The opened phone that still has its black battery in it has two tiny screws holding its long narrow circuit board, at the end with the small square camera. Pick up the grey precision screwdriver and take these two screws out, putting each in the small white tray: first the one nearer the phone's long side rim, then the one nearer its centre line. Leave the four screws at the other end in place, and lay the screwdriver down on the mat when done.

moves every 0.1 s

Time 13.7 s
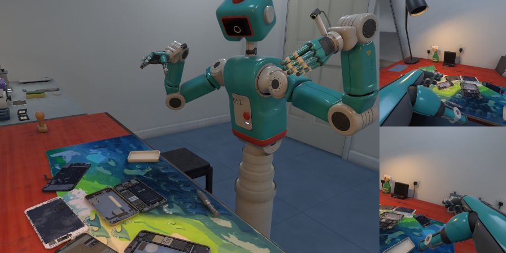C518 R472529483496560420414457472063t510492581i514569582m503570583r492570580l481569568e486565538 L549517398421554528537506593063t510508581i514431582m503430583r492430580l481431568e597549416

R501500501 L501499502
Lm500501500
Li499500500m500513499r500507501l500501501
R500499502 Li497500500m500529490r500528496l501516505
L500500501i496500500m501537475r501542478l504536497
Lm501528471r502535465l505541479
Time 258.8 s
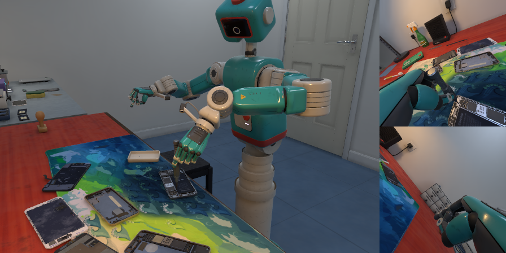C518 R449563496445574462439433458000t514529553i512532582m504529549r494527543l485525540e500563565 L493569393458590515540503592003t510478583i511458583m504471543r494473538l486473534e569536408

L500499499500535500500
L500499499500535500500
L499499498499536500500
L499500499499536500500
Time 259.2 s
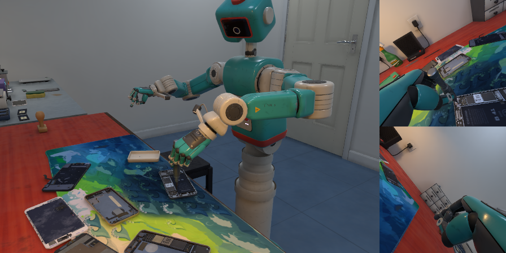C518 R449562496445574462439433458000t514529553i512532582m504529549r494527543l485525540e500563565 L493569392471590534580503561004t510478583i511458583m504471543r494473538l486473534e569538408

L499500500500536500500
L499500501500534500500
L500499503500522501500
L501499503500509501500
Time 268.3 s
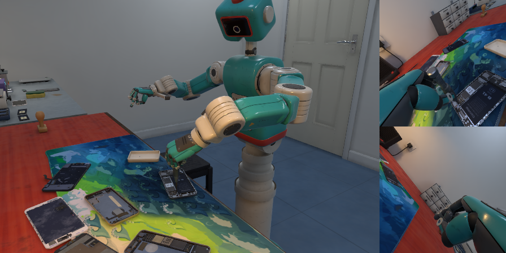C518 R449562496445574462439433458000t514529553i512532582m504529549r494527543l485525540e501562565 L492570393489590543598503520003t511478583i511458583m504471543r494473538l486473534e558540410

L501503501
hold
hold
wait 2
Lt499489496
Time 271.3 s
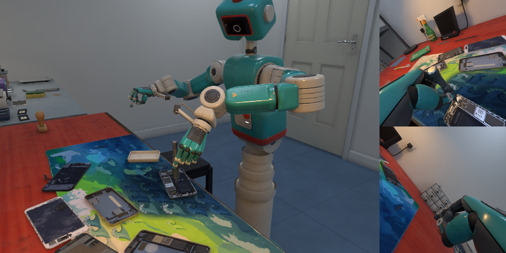C518 R449562496445574462439433458000t514529553i512532582m504529549r494527543l485525540e501562565 L492570394456590504515503599003t511478583i511458583m504471543r494473538l486473534e565534409

L501500502500481500500
L500500502500481500500t500489496
L500500501500481500500
L501501501500481500500
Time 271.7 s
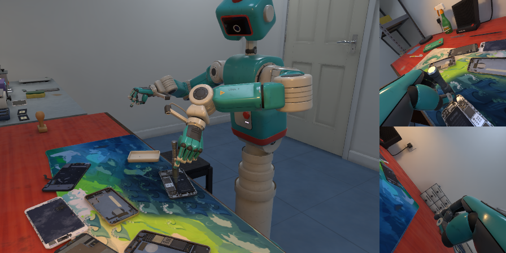C518 R449562496445574462439433458000t514529553i512532582m504529549r494527543l485525540e501562565 L492570394457590492487503599003t511477583i511458583m504471543r494473538l486473534e559534410

L501501502500481500500e480496506
L500500502500481500500
L500500501500481500500
L500501501500481500500
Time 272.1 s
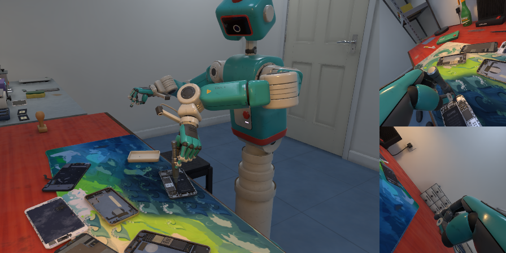C518 R448562496445574462439433458000t514529553i512532582m504529549r494527543l485525540e501562565 L492570394461590480461503592003t511477582i511458583m504471543r494473538l486473534e552533412

L501500501500481500500
L501500501500482500500
L500501501500482500500
L500501501500481500500
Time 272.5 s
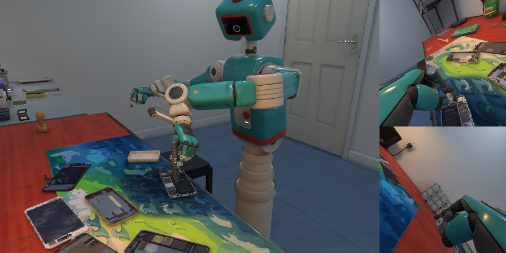C518 R449562496445574462439433458000t514529553i512532582m504529549r494527543l485525540e501562565 L492570394468590471438503578003t511477582i511458583m504471543r494473538l486473534e545534416

L500500500500481500500
L501500500500482500500
L501500500500483500500
L501500500500489500500
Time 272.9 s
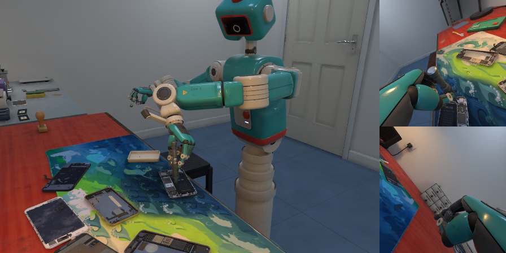C518 R448562497445574462439433458000t514529553i512532582m504529549r494527543l485525540e501562565 L491570394476590463420503560003t511477582i511458583m504471543r494473538l486473534e538535420

hold
hold
hold
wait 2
L502498501
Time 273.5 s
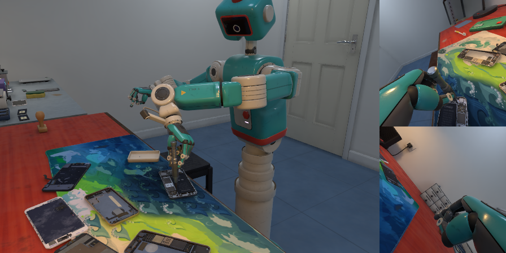C518 R448562497445574462439433458000t514529553i512532582m504529549r494527543l485525540e501562565 L491570394477590463419504559003t511477582i511458583m504471543r494473538l486473534e537535421

L502497501500502500500
L503496500500514500500
L504497499500527501500
L504498499500534501500e530493481
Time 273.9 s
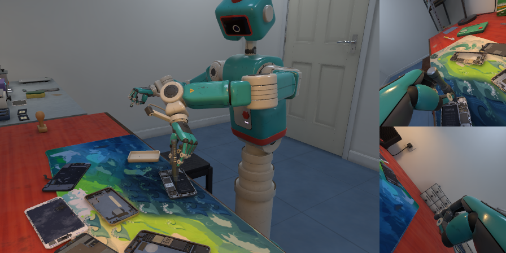C518 R448562496445574462439433458000t514529553i512532582m504529549r494527543l485525540e501562565 L492569394468590470437503578003t510478582i511458583m504471543r494473538l486473534e542534417

L504499499500535500500
L503499499500535500500
L503498499500535500500
L503499499500535500500
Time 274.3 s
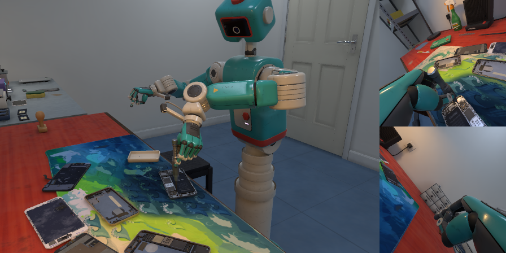C518 R449562496445574462439433458000t514529553i512532582m504529549r494527543l485525540e500563565 L492569394457590490483503599003t510478582i511458583m504471543r494473538l486473534e556533411

L502499498500535500500
L502499498500535500500e524501495
L502500498500535500500
L502500499501535500500
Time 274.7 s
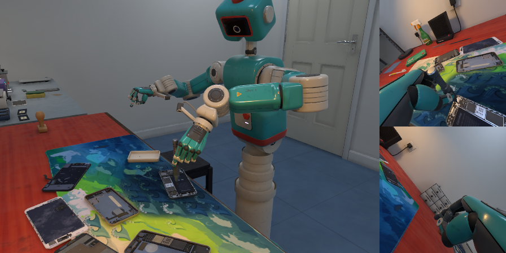C518 R449562496445574462439433458000t514529553i512532582m504529549r494527543l485525540e501562565 L493569394458590512534503594003t510478582i511458583m504471543r494473538l486473534e567534409

L501500499501536500500
L501499498500536500500
L501499498499535501500
L500500499499535501500
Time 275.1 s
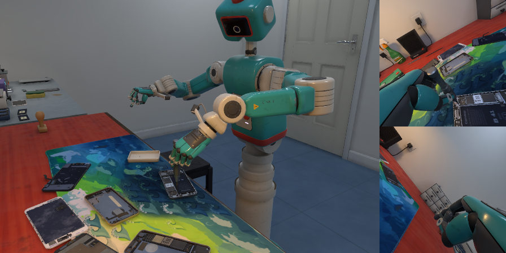C518 R449562496445574462439433458000t514529553i512532582m504529549r494527543l485525540e501562565 L493569393469590532575503566003t510478582i511458583m504471543r494473538l486473534e570535408

L499500499500535500500
L499500500500536500500
L500500501500534500500
L500499502500522501500
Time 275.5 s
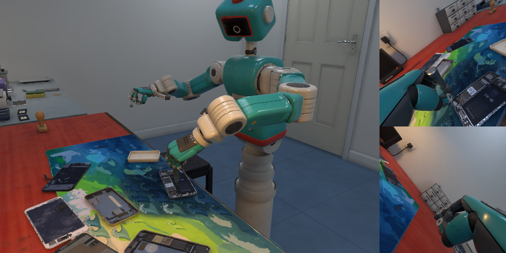C518 R449562496445574462439433458000t514529553i512532582m504529549r494527543l485525540e501562565 L492570393487590543597503524003t510478582i511458583m504471543r494473538l486473534e561539409

L501499502500509501500
hold
hold
hold
L501499502
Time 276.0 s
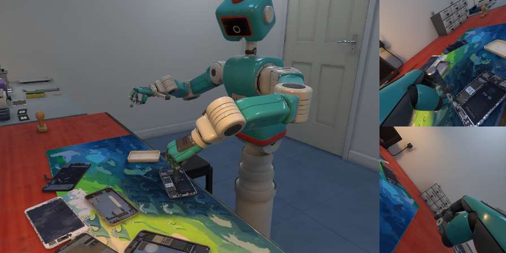C518 R449562496445574462439433458000t514529553i512532582m504529549r494527543l485525540e501562565 L493569393488589543598503520003t510478582i511458583m504471543r494473538l486473534e558540410

hold
L501500502
hold
L501501501
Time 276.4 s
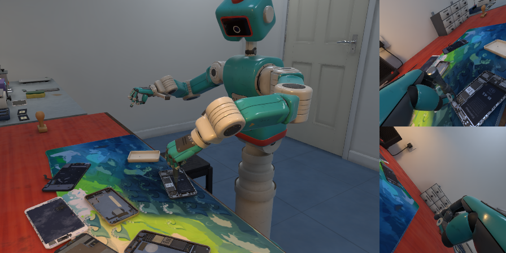C518 R449562496445574462439433458000t514529553i512532582m504529549r494527543l485525540e501562565 L492570393488589543598503520003t510478582i511458583m504471543r494473538l486473534e558540410

L502502501
L502502502
hold
hold
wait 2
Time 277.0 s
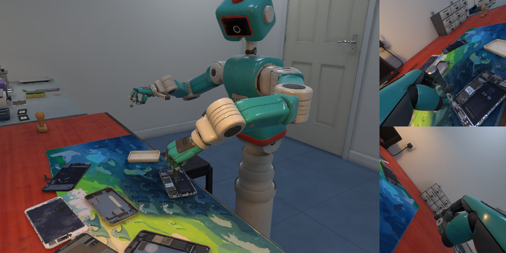C518 R449562496445574462439433458000t514529553i512532582m504529549r494527543l485525540e501562565 L492570393488589543598504520003t511477582i511458583m504471543r494473538l486473534e558540410

L501501501500492500500
L502501501500485500500
L503501502500482500500e515493496
L502501502500481499500
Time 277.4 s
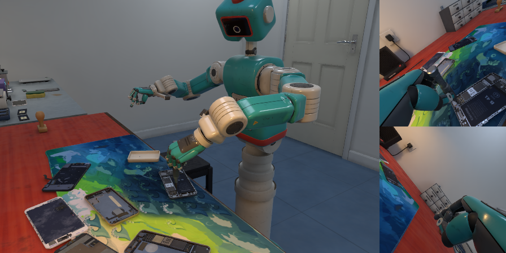C518 R449562496445574462439433458000t514529553i512532582m504529549r494527543l485525540e500563565 L492570393481590540593503536003t511477582i511458583m504471543r494473538l486473534e564539409

L502501502500481500500
L502501502500481500500
L502500502500481500500
L501500502500481500500t500490497i501512496
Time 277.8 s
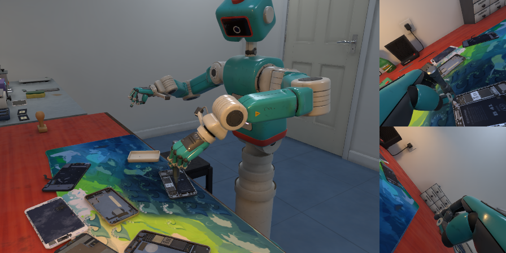C518 R449562496445574462439433458000t514529553i512532582m504529549r494527543l485525540e500563565 L493570393471590534580503560003t511477582i511458583m504471543r494473538l486473534e569536408

L501501502501481500500
L501501502501481500500
L502501502500481500500
L502501501500481500500
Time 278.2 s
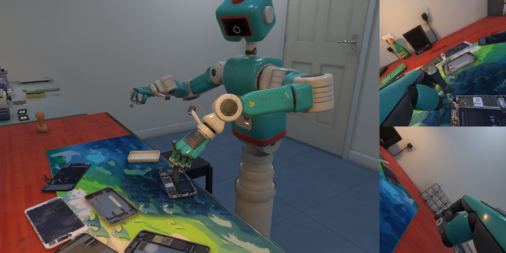C518 R449562496445574462439433458000t514529553i512532582m504529549r494527543l485525540e500563565 L492570394463589525561503579004t511478583i510458583m504471543r494473538l486473534e570534408

L501501501500481500500
L501500501500481500500
L501501502500481501500
L501501502500481501500
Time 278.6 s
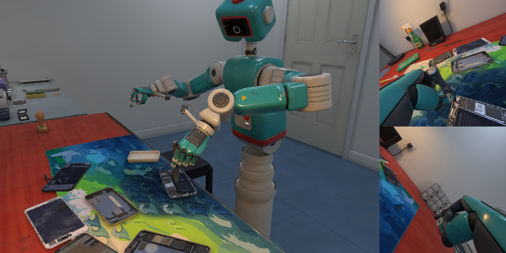C518 R449562496445574462439433458000t514529553i512532582m504529549r494527543l485525540e500563565 L492570393457589515537503593004t511478583i510458583m504471543r494473538l486473534e568534409

L501501502500481500500
L501500501500481500500e486497502
L501500502500481500500
L501500502500481500500
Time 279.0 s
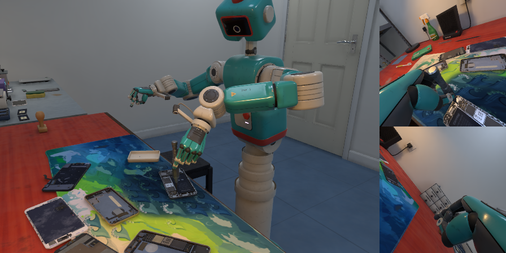C518 R449562496445574462439433458000t514529553i512532582m504529549r494527543l485525540e501562565 L492570394455589503511503599004t511478583i510458583m504471543r494473538l486473534e564533409

L501501502500481500500
L500501502500481500500
L500500501500481500500
L501500501500481500500e481498505
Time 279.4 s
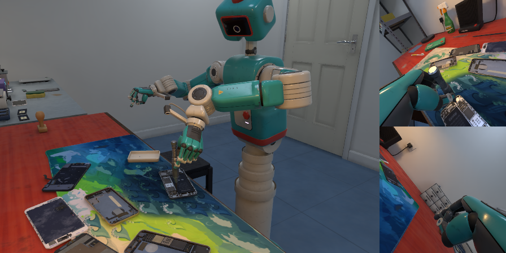C518 R449562496445574462439433458000t514529553i512532582m504529549r494527543l485525540e501562565 L492570394456589490484503599004t511478583i510458583m504471543r494473538l486473534e557533410

L501501501500481500500
L501501502500481500500
L501501502500481500500
L500501501500481500500
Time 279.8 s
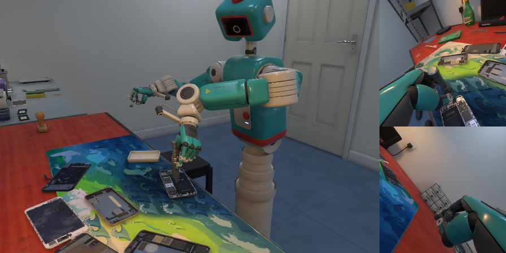C518 R449562496445574462439433458000t514529553i512532582m504529549r494527543l485525540e501562565 L492570394460589479457503590004t511478583i510458583m504471543r494473538l486473534e550532413

L500501501500481500500
L501501501500481500500
L501501501500482500500
L500500500500482500500t499489496e482502512
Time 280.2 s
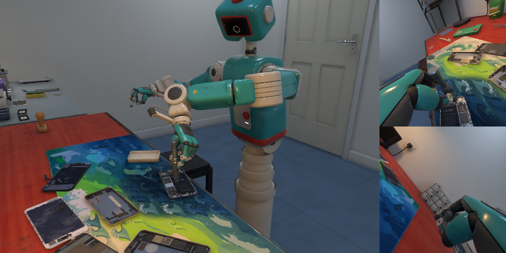C518 R448562497445574462439433458000t514529553i512532582m504529549r494527543l485525540e501562565 L492570394467589468435503576004t511478583i510458583m504471543r494473538l486473534e543533417

L500501500500481500500
L501501500500482501500
L501501501500489501500
hold
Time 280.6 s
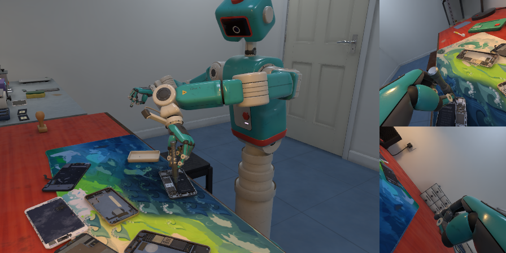C518 R448563497445574462439433458000t514529553i512532582m504529549r494527543l485525540e500563565 L491570394475589462419503559004t510478582i510458583m504471543r494473538l486473534e537534421

L502501500501499500500
hold
hold
L502498500
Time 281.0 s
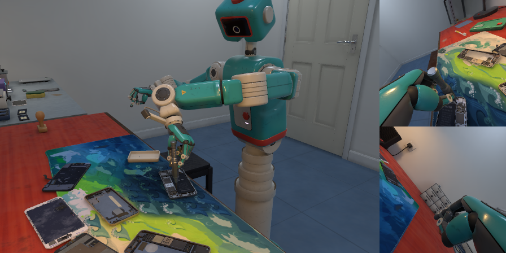C518 R449562497445574462439433458000t514529553i512532582m504529549r494527543l485525540e500563565 L491570394475589462419502558004t509478582i510458583m504471543r494473538l486473534e537534421

L502496500500503500500
L503497499500515500500
L504498499500527500500e521492485
L504498499500534500500t503489497
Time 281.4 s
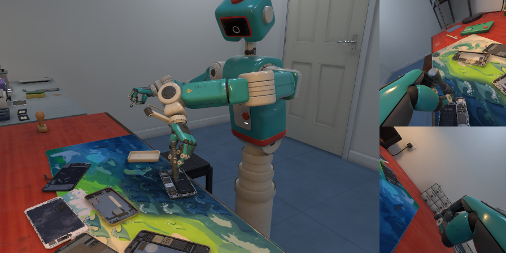C518 R448562496445574462439433458000t514529553i512532582m504529549r494527543l485525540e501562565 L491570394468589467432503573004t508478582i510458583m504471543r494473538l486473534e542532417

L504498499500535500500
L503499499500535500500
L503499499500535499500
L503499499500535499500
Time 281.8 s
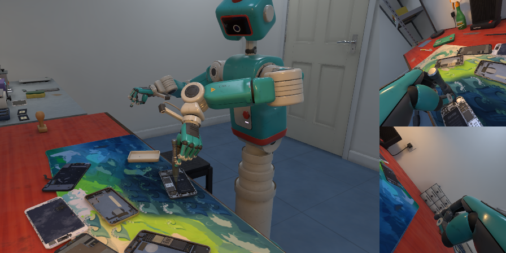C518 R449562496445574462439433458000t514529553i512532582m504529549r494527543l485525540e501562565 L492569394457589487477503597004t510478583i510458583m504471543r494473538l486473534e556531411

L502499498500535500500
L502499498500536500500
L502500498500536500500
Re498501498 L501500499500535500500e515500499
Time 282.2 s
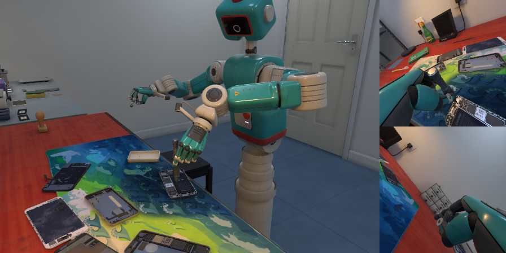C518 R449562496445574462439433458000t514529553i512532582m504529549r494527543l485525540e501562565 L492569393457589510528503596004t510478583i510458583m504471543r494473538l486473534e567533409

L501500499500535500500
L501499499500535500500
L501499499500535500500
L500499498499536500500
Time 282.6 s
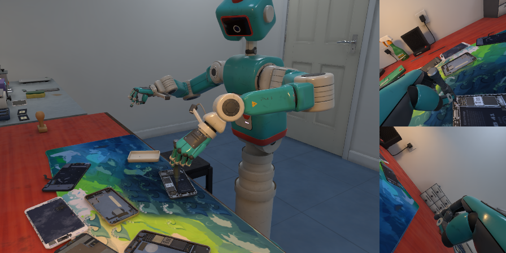C518 R449562496445574462439433458000t514529553i512532582m504529549r494527543l485525540e501562565 L493569393467589530571502570004t510478583i510458583m504471543r494473538l486473534e570534408

L500499499499536500500
L500500501500536500500
L500500502500534501500
L500500502500522501500
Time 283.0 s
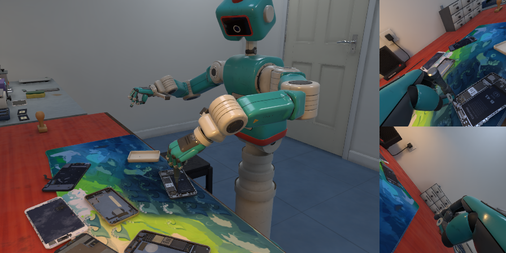C518 R449562496445574462439433458000t514529553i512532582m504529549r494527543l485525540e501562565 L493569392485589542596503527004t510478583i510458583m504471543r494473538l486473534e561538409

L501499502500509501500t500489497
hold
hold
hold
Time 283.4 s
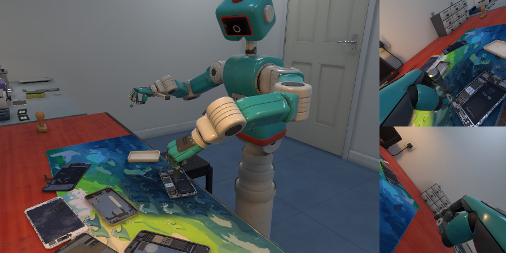C518 R449562496445574462439433458000t514529553i512532582m504529549r494527543l485525540e501562565 L493569393488589544598504519004t509478583i510458583m504471543r494473538l486473534e558539410

L501500503500500499500
L501500503501500498500
L502500503
hold
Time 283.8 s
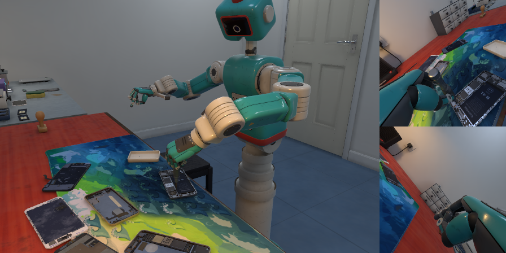C518 R449562496445574462439433458000t514529553i512532582m504529549r494527543l485525540e501562565 L493570393490589544598502519004t509478583i510458583m504471543r494473538l486473534e558539410

hold
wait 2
Lt502489496
L501499502
hold
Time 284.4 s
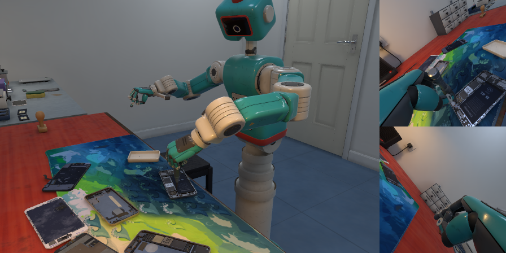C518 R449562496445574462439433458000t514529553i512532582m504529549r494527543l485525540e501562565 L493570393490589544598502519004t509478583i510458583m504471543r494473538l486473534e558539410

L501500502
L501501502
L502502502
hold
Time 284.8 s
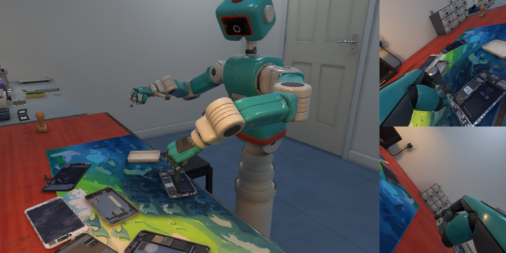C518 R449562496445574462439433458000t514529553i512532582m504529549r494527543l485525540e501562565 L493570394490589544598502519004t510478582i510458583m504471543r494473538l486473534e558539410

hold
L501501501
hold
hold
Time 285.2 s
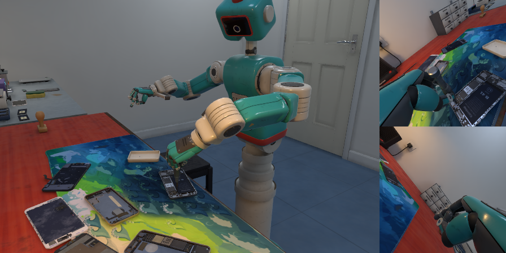C518 R449562496445574462439433458000t514529553i512532582m504529549r494527543l485525540e501562565 L493570393490589544598502519004t510478582i510458583m504471543r494473538l486473534e558539410

L501501501500492500500
L501501501500484500500
L502500501500481500500
L502500501500481500500
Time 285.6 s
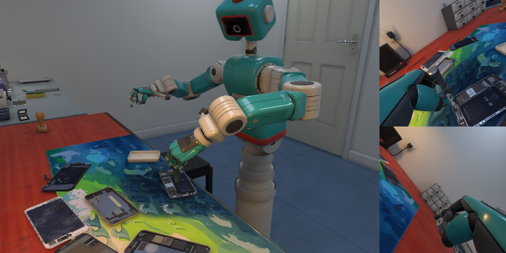C518 R449562496445574462439433458000t514529553i512532582m504529549r494527543l485525540e501562565 L492570393481589541592502539004t511478582i510458583m504471543r494473538l486473534e563538409

L502501501500481500500e510491498
L501501501501481500500
L502501501501481500500
L502501502501481500500
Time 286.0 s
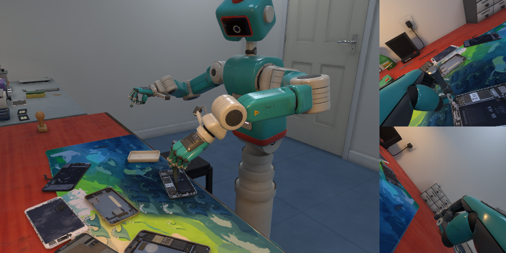C518 R449562496445574462439433458000t514529553i512532582m504529549r494527543l485525540e501562565 L492570393470589535578501563004t511478582i510458583m504471543r494473538l486473534e568535408

L502500502500481500500
L501500502500481500500
L501501501501481500500
L501501501501481500500t499489497
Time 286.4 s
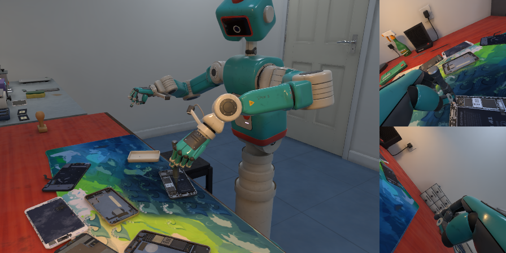C518 R449562496445574462439433458000t514529553i512532582m504529549r494527543l485525540e501562565 L492570394463589528561500579004t511478582i510458583m504471543r494473538l486473534e569532409

L501500501500481500500
L501500501500481500500
L501501501501481500500
L501501501501481500500
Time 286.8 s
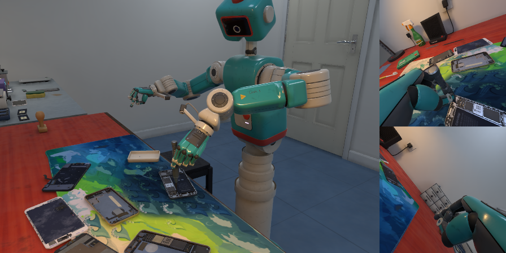C518 R449562496445574462439433458000t514529553i512532582m504529549r494527543l485525540e501562565 L492570393456588516534499594004t510478583i510458583m504471543r494473538l486473534e568532409

L501501502500481500500
L501500501500481501500e488497502
L501500501500481501500
L501500501500481500500
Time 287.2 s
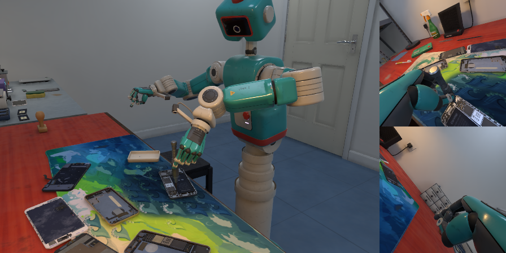C518 R449562496445574462439433458000t514529553i512532582m504529549r494527543l485525540e501562565 L492570393453588506511500599004t509478583i510458583m504471543r494473538l486473534e564531409

L501501502500481500500
L501501501500481500500
L501500501500481500500
L501500501500481500500
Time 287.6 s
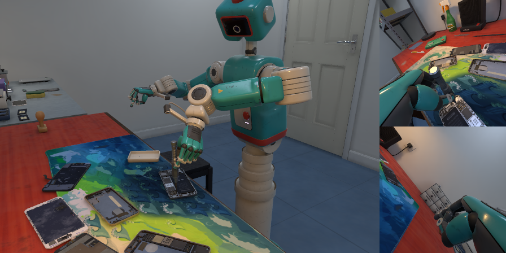C518 R449562496445574462439433458000t514529553i512532582m504529549r494527543l485525540e501562565 L492570394453588491480499598004t509478583i510458583m504471543r494473538l486473534e558530411

L501501501500481500500e480497507
L501501501500481500500
L501500501500481500500
L501500501500481500500
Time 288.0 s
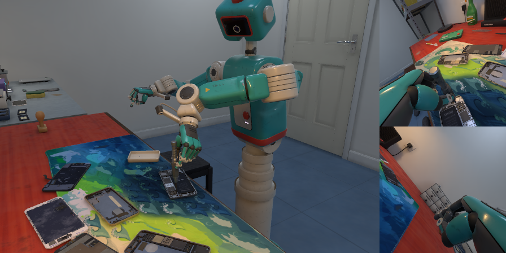C518 R449562497445574462439433458000t514529553i512532582m504529549r494527543l485525540e501562565 L492570394457588480457500590004t509478583i510458583m504471543r494473538l486473534e551529413

L500500501500481500500
L500500501500481500500
L501501501500481500500t502489497i502510497
L501501501500482500500
